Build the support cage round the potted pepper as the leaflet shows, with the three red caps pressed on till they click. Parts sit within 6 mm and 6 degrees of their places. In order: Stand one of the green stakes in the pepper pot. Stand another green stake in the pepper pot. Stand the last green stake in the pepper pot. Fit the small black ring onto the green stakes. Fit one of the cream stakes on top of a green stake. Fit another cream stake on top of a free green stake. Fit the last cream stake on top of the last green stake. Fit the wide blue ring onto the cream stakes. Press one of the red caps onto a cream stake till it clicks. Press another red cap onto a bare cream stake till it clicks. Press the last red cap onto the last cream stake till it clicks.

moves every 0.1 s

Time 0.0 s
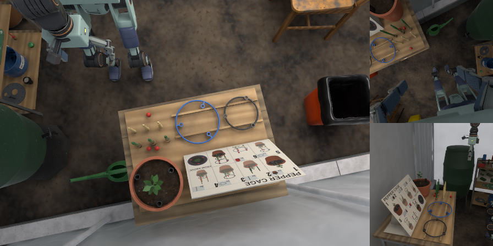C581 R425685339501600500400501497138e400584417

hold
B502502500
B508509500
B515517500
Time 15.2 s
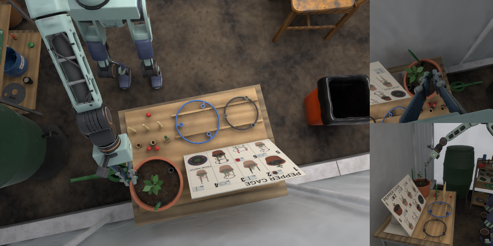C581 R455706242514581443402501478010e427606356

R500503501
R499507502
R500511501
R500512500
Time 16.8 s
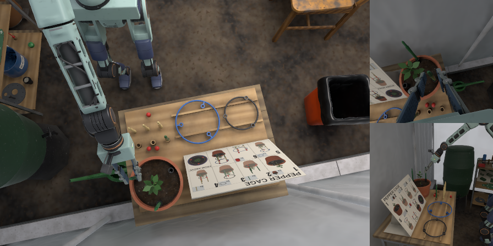C581 R455715245514581443402501478034e428608354

R498475526500499500504
R504483534500497500500
R511497540501495500503
R519510541501494500500
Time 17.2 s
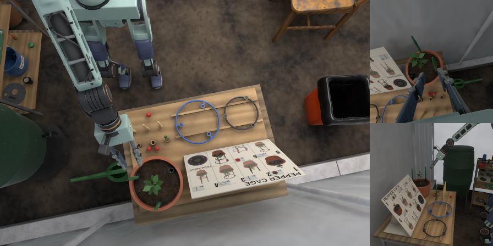C581 R456708259516581444403501474041e426598365

R523517540500494501503
R525523537500494501500
R526526535501493500500
R524530534501493500500
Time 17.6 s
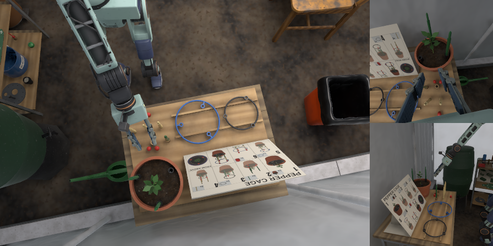C581 R467717276521581445406501465044e431596370

R522531533500494500500
R519530529500495500500
R516527523500495500500
R511521512
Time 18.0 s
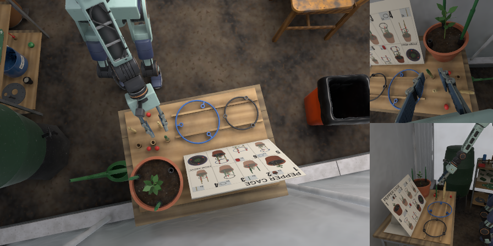C581 R475729287525581447409500458044e439600368

R507514502
R503507498501499500500
R501502498
hold
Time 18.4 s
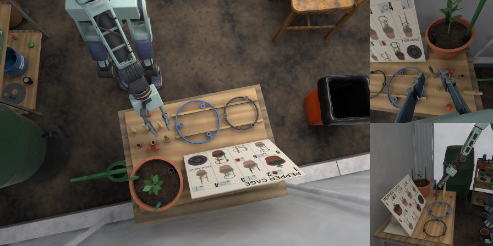C581 R477734288526581448410500456044e440602365

hold
R502505497
R503511493500500500497
R506518488
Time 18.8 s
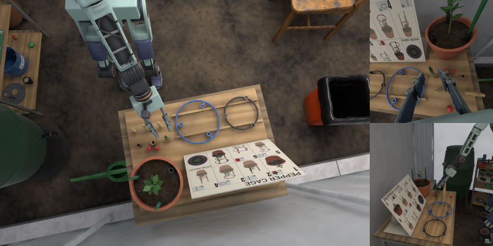C581 R478736287526581448410500456042e441604363

R508522485
R507520488
R504514492500500500460
R502507496
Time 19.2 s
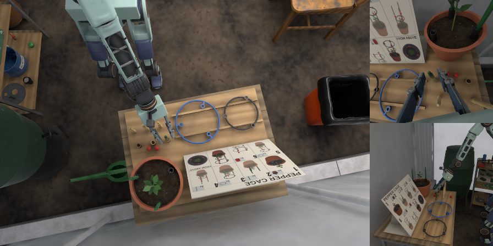C581 R481745282526581448410500456035e445611357

hold
R500501500
hold
hold
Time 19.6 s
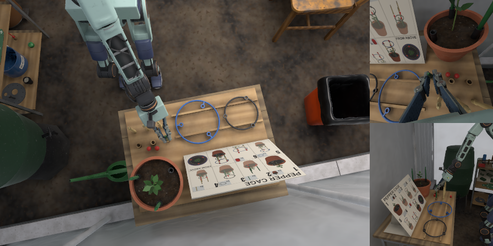C581 R481745281526581448410500456011e445612356

hold
hold
R500501501
hold
R500501501500500500500
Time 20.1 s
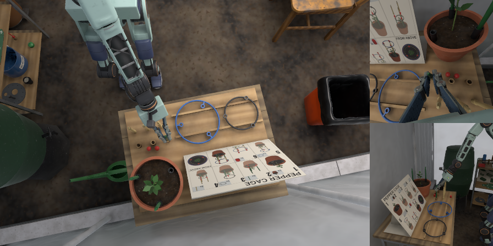C581 R481745282526581448410500456010e445612356

hold
hold
R500495500
R499487500
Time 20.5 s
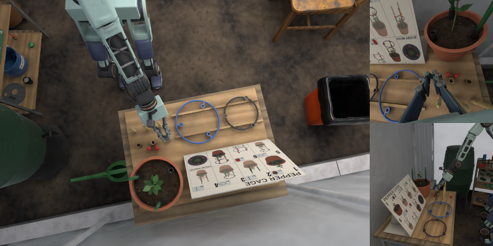C581 R481745282526581448410500456010e445611357

R499473499
R500462498
R499456494
R497455489500501500500
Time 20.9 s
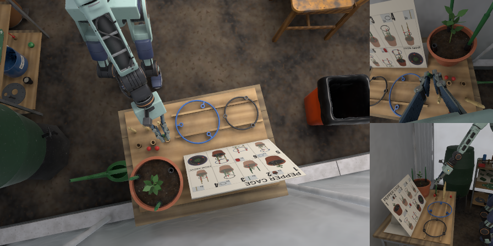C581 R481730281526581448410500456010e439603364

R496456482
R496458477500502500500
R500464471
R506468466499502500500
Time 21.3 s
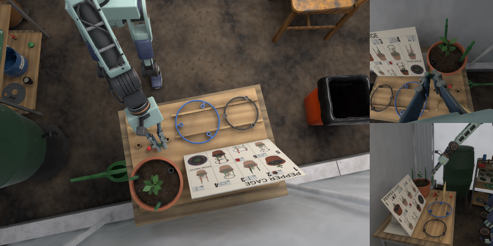C581 R480710269525581447409501458010e433598368

R511474462
R514479461499502499500
R513490464
R511501470499501500500
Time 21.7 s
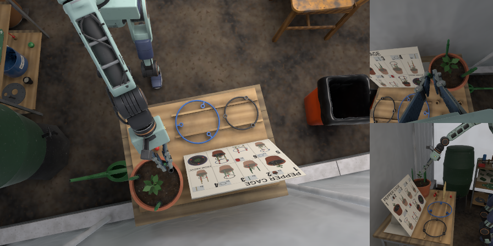C581 R485703253524581447408501460010e436604361

R507508481
R503510492
R501507498
hold
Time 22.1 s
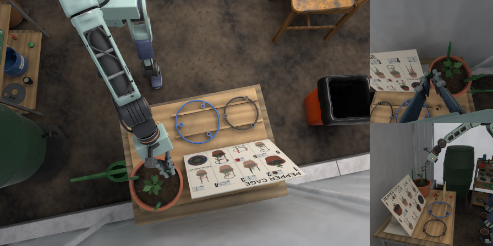C581 R487706249524581446408501460010e438608357

hold
hold
hold
R500502500501500500500
R500505500
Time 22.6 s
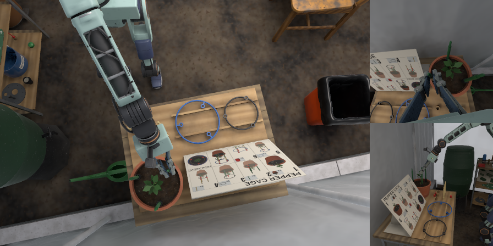C581 R487706249524581447408501460010e438608357

R500509500501500500500
R500512500
R500515499
R500517500
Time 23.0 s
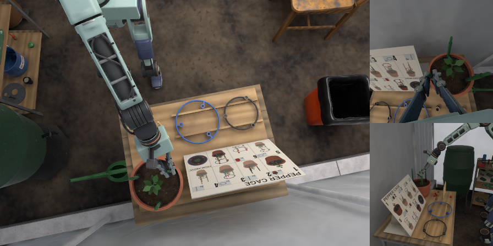C581 R487713249524582447408501460010e439610355

R500515500
R500512501
R500508501
hold
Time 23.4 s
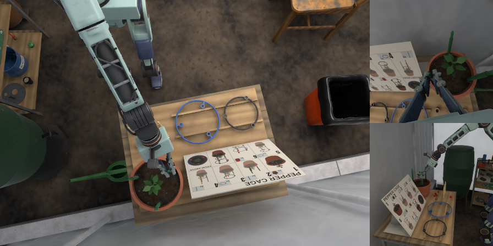C581 R487717249524581447408501460010e440612353

hold
R500500500501500500523
R500498501
R498493504
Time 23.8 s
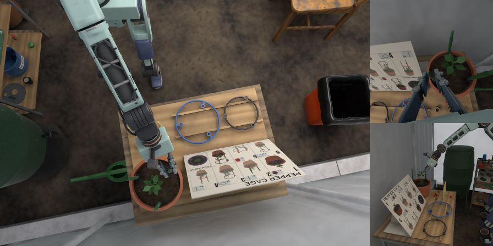C581 R487716249524582448408501460027e439612353

R496487508
R496480514
R499478520500499500504
R512487526500496500500
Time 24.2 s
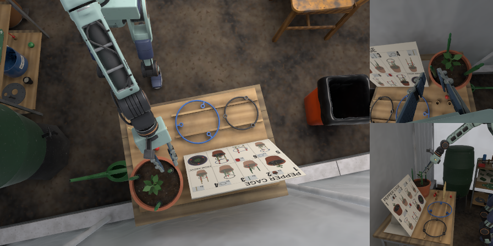C581 R486708257525581447409501459038e437605359

R526499529500493500505
R535509531500492500500
R539516532500491500500
R540522529500491500500
